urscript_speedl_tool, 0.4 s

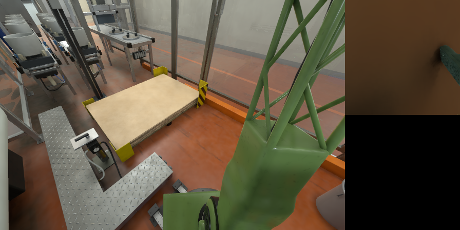R 134 -444 571, -50 -76 -43, -56 65 -51, 104. Base. Head -3 44. Camera 1089, 0 69 72, 100 0 0

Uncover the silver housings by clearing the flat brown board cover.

speedl(in_tool([-0.010, 0.010, -0.036, -0.61, -0.02, -0.01]), a=5)
rq_move(0)
set_base([0.000, -0.001, -0.003])
set_head([0.00, 0.00])
